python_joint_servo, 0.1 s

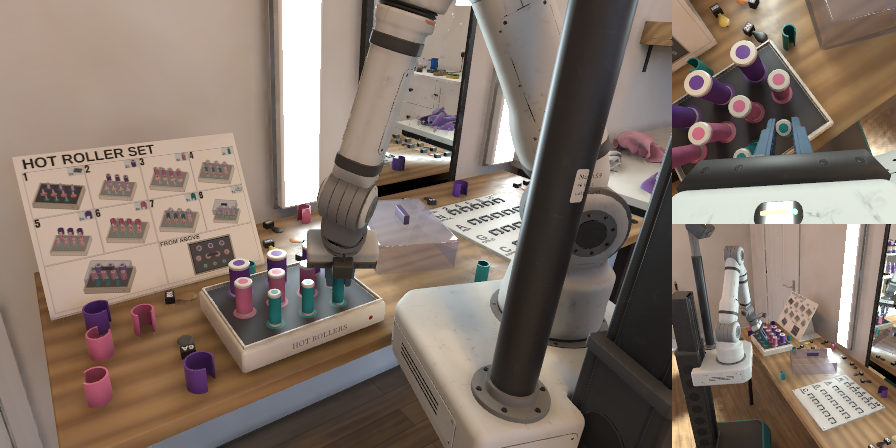R joints -73 21 144 -72 32 153, 257 273 95, 49 -10 -87, -20 -98 0, 21. Torso joints 489. Base. Camera -446 467 533, 88 -23 -41, -24 -97 3
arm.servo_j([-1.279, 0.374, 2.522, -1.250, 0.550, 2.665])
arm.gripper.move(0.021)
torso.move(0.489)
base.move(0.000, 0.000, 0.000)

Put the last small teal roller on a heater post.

arm.servo_j([-1.276, 0.382, 2.517, -1.244, 0.546, 2.656])
arm.gripper.move(0.033)
